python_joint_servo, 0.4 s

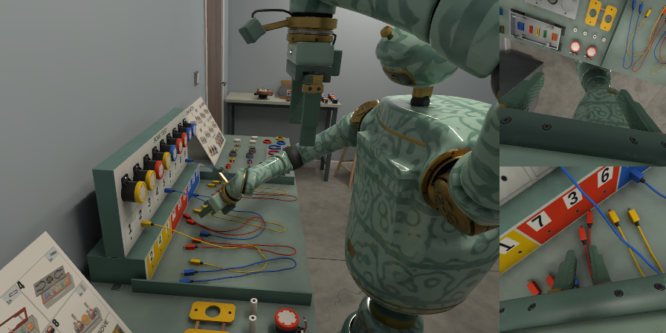R joints 52 35 -65 103 47 -112 123, 559 -236 68, 61 -35 -71, -50 -87 0, 21. L joints 159 43 -112 102 -91 133 -172, 348 220 491, 0 0 -100, 0 -100 0, 110. Torso joints 360. Base. Camera 431 711 620, -1 -93 -38, -100 0 4
right.servo_j([0.905, 0.603, -1.134, 1.791, 0.816, -1.962, 2.144])
right.gripper.move(0.021)
left.servo_j([2.770, 0.754, -1.950, 1.772, -1.586, 2.314, -3.011])
left.gripper.move(0.110)
torso.move(0.360)
base.move(0.000, 0.000, 0.000)

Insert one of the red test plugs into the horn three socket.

right.servo_j([0.920, 0.603, -1.155, 1.695, 0.760, -1.829, 2.075])
left.servo_j([2.769, 0.753, -1.951, 1.771, -1.586, 2.313, -3.011])
